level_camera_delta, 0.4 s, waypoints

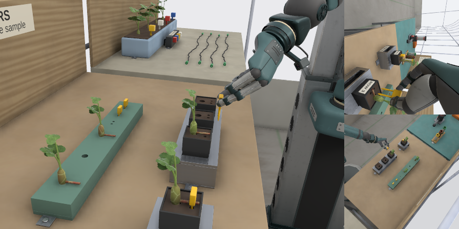R 108 208 547, -70 71 12, -18 -1 -98, 6, tips 16 32 124, 17 61 126, 7 45 62. Base. Camera 1199, 2 41 91, 100 -5 0

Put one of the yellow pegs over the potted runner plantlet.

R485515498495503502494t504529488i504471487m500500500 B500500500
